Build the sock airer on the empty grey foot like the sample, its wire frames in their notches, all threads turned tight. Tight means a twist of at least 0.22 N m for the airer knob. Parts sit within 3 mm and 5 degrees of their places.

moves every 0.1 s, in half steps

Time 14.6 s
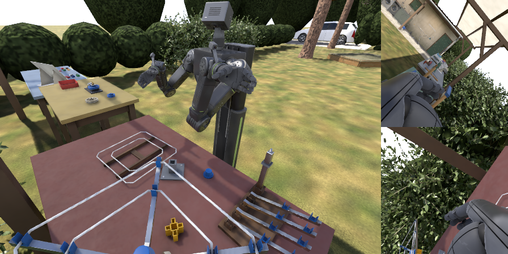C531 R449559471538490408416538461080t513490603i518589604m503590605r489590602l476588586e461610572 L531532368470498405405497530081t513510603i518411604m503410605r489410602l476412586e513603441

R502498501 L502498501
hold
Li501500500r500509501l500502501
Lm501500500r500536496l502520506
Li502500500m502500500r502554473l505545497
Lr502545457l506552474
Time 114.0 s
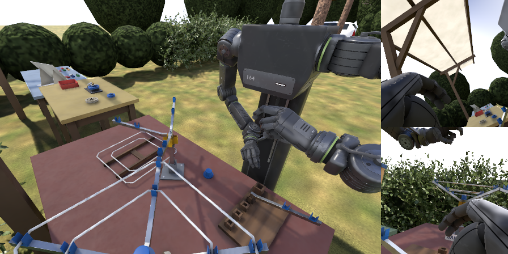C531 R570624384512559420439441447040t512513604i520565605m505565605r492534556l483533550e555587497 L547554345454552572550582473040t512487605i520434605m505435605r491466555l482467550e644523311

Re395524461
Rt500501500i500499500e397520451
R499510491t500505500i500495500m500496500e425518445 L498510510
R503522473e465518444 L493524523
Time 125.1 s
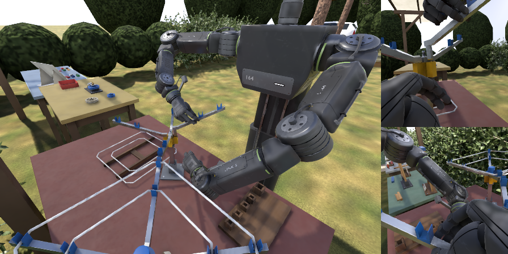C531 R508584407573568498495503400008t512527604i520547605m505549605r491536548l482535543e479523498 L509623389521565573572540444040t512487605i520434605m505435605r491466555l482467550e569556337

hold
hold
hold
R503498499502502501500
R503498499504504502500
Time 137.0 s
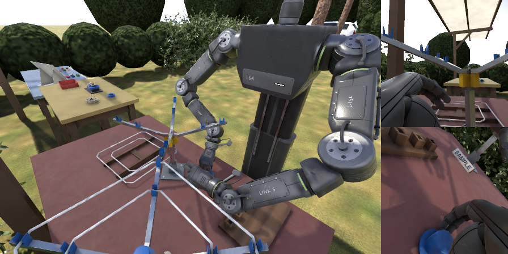C531 R525654404500600500459499409045t513510605i520568605m505568606r491534555l482533550e497576481 L507619374479553582584553487040t512487605i520434605m505435605r491466555l482467550e590563327

Ri500495500m500494500
Rt500504500i500495500m500494500
Rt500504500i500496500m500494500
Rt500504500i500496500m500494500
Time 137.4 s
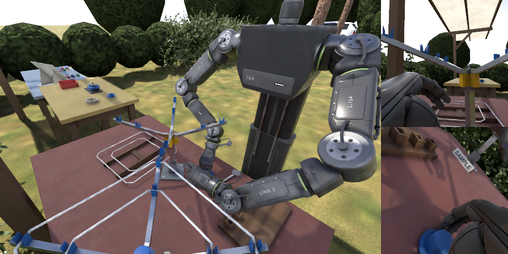C531 R525654404500600500459499409032t513516605i520561605m505560606r491534555l482533550e497576481 L507619374479553582584553487040t512487605i520434605m505435605r491466555l482467550e590563327

Rt500505500i500496501m500494500
Rt500505500i500496501m500494500
Rt500500499i500495500m500500499
Ri500493499
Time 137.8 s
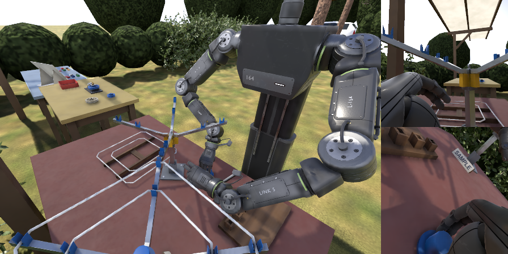C531 R525654404500600500459499409027t513517605i520557606m505557606r491534555l482533550e497576481 L507619374479553582584553487040t512487605i520434605m505435605r491466555l482467550e590563327

Rt500506499i500496499m500496499
Rt501513498i499496499m500493499r500500499l500500499
Rt501515498m500493499r500500498l500500498
Rt501513498i499496499
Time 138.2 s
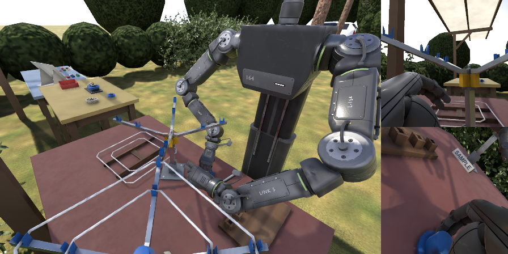C531 R525654404500600500459499409025t513518605i520556606m506556606r491534554l482533549e497576481 L507619374479553582584553487040t512487605i520434605m505435605r491466555l482467550e590563327

R500492500i500495499r500500498l501500498
R500482500r500500498l501500498
R500470500r500500498
R502464501i499494498m499493497r500500498l500500498
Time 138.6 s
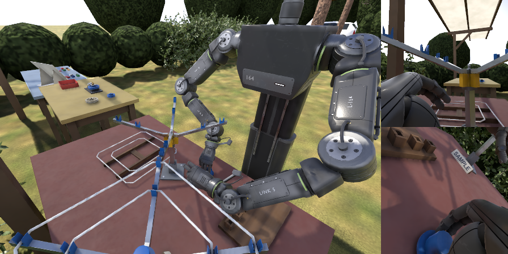C531 R525652403500600500459499409025t513518605i521556606m506556606r492534552l483533547e496575482 L507619374479553582584553488040t512487605i520434605m505435605r491466555l482467550e590563327

R502468501r500500498l500500498
Rr500500498
Rt501513498r500500498l500500498
hold
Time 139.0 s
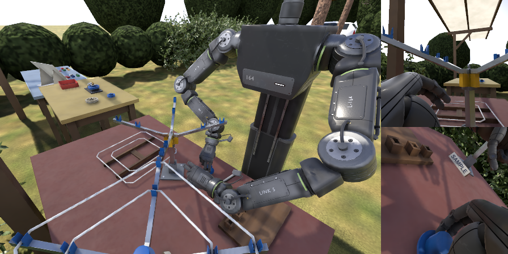C531 R525648403500600500459499409025t513518605i520555605m505556605r492534550l482533545e495573482 L507619374479553582584553487040t512487605i520434605m505435605r491466555l482467550e590563327

hold
R499494513500498500500t501513497i499495499r500501498l500501499
R494488530500496500500
R484476558500492500500
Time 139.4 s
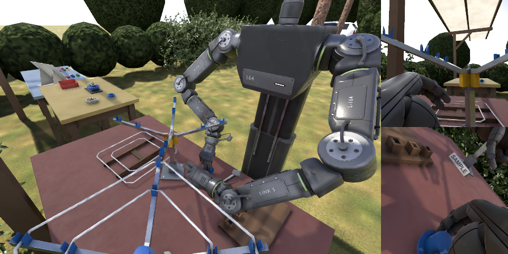C531 R524647405500600500460499408025t513518605i520556605m505556605r492535548l482534544e495572484 L507619374479553582584553488040t512487605i520434605m505435605r491466555l482467550e590563327

R474466582498488499500e472430567
R466450598498482499500t500513497r500501499l500501499
R459438604498476499500t500514497i499494498m500492497
R455424598500472500500i499493498
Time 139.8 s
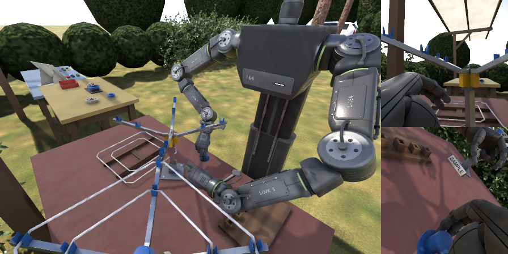C531 R519640420500600499469499405025t513519605i520556605m505556605r492536547l482535543e490558497 L507619374479553582584553487040t512487605i520434605m505435605r491466555l482467550e590563327

R451412588500468500500
R451398571501466498500
R452388554502464496500
R454384533502464494500
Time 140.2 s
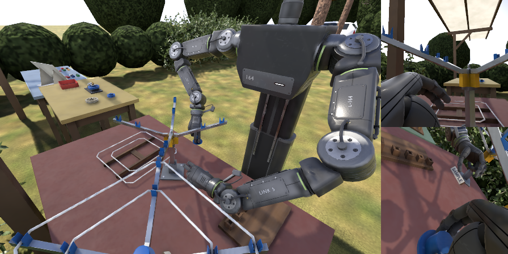C531 R511624434501600499488499401024t513519605i520556605m505556605r492536547l482535542e489533510 L507619374479553582584553487040t512487605i520434605m505435605r491466555l482467550e590563327

R459384515502464494500
R460384497502464494500
R464384483502464496500e512418507
R463386469500464496500e503436497
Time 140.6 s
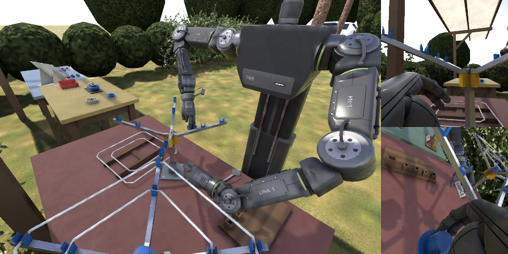C531 R503604435503600502508502400024t513519605i520556605m505556605r492536547l482535542e493515516 L507619374479553582584553487040t512487605i520434605m505435605r491466555l482467550e590563327

R460386455500460496500e495464491
R455392442497458497500
R449406429496456500500
R446432421492460503500
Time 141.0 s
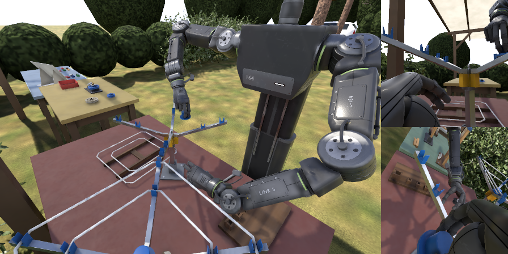C531 R495586427504600503531501405024t513519605i520556605m505556605r492536547l482535542e492513514 L507619374479553582584553487040t512487605i520434605m505435605r491466555l482467550e590563327

R443468418491466507500
R444504421491474507500
R450536427492482508500
R462548441495488507500
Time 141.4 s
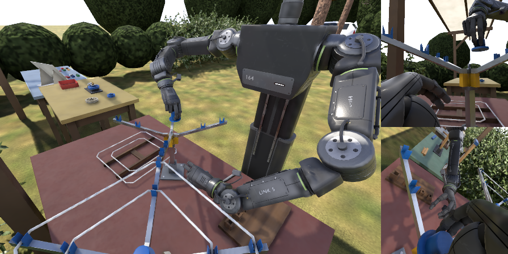C531 R485585413501600498548498412024t513519605i520556605m505556605r492536547l482535542e485531505 L506620374479553582584553487040t512487605i520434605m505435605r491466555l482467550e590563327

R477542460
R490528478
hold
hold
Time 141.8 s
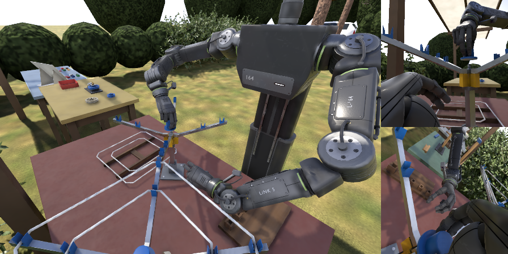C531 R481591408499600498550498413024t513519605i520556605m505556605r492536547l482535542e483539500 L507619374479553582584553487040t512487605i520434605m505435605r491466555l482467550e590563327

R503500499
hold
hold
R505506498
R508514497501500503500
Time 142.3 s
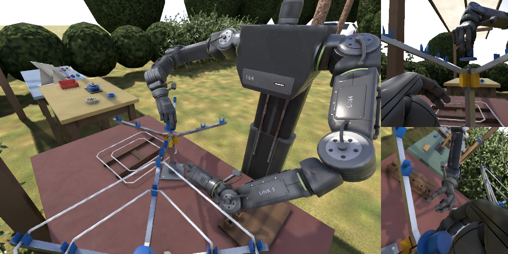C531 R481591408499600497550498413024t513519605i520556605m505556605r492536547l482535542e483540500 L507620374479553582584553487040t512487605i520434605m505435605r491466555l482467550e590563327

R507520499
R504520500
R504520502499500502500
R504520502
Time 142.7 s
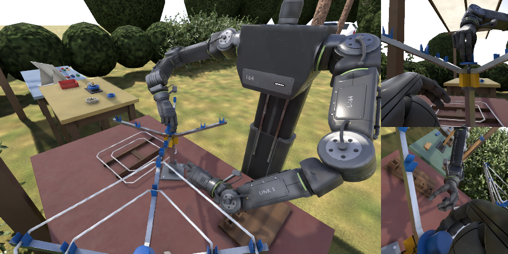C531 R482594407498600498550499413024t513519605i520556605m505556605r492536547l482535542e483541499 L507619374479553582584553487040t512487605i520434605m505435605r491466555l482467550e590563327

R504516500t499514497i499494499m500491496
hold
hold
hold
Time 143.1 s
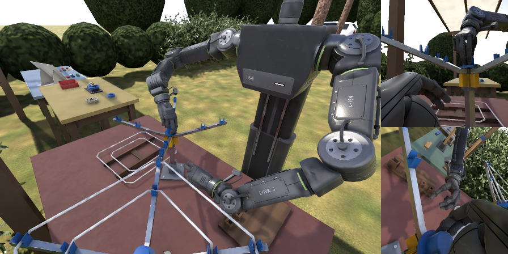C531 R482597407497600497550499413024t513518605i520555605m505555605r492536547l482535542e483542499 L507619374479553582584553487040t512487605i520434605m505435605r491466555l482467550e590563327

R502500501500524500500t500517496
R502502501500552500500i499494498m500491496
R502502501498582499500m500490496
R504502502496600498500
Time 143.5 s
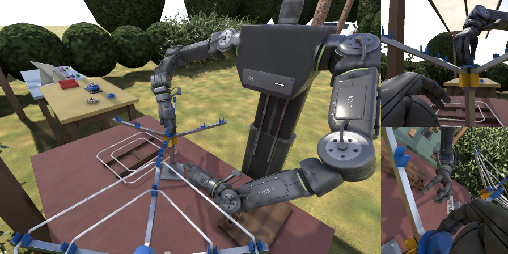C531 R482597407497600499528500404024t511519605i520555605m506556605r492536547l482535542e484539502 L507619374479553582584553487040t512487605i520434605m505435605r491466555l482467550e590563327

R504502502497610497500t503517496
R504502500494614498500
R503502499494616498500
R503500499494616500500
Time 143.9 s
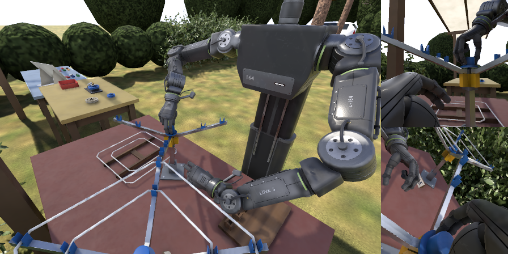C531 R482597408497600499464498407024t511519605i520555605m506556605r492536547l482535542e486541504 L507619374479553582584553487040t512487605i520434605m505435605r491466555l482467550e590563327

R503500499494604500500
R503500499496588500500
R503500499497558501500
Rt504517496i499494499
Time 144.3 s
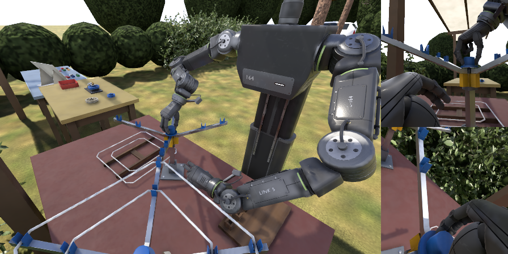C531 R482597407497600498422496438024t511519605i520555605m506556605r492536547l482535542e489554498 L507619374479553582584553487040t512487605i520434605m505435605r491466555l482467550e590563327

hold
hold
hold
Rt502509498i499497499m500494498
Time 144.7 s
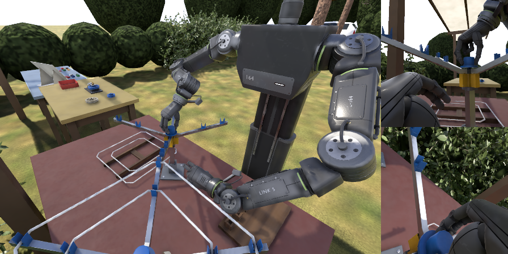C531 R482597407497600498419496441025t512518605i520556606m506556605r492536547l482535542e489556498 L507619374479553582584553487040t512487605i520434605m505435605r491466555l482467550e590563327

R504498502t499500500i500499500m500499500
Rt500499500i500501500m500501500
R502498501500496500500t500498500i500502500m500502500
R503498499500474500500t500498500i500502500m500502500
R503498499502444501500t500497500i500503500m500502500
R504498502504412502500t500496500i500507500m500506500r500500502l501499502
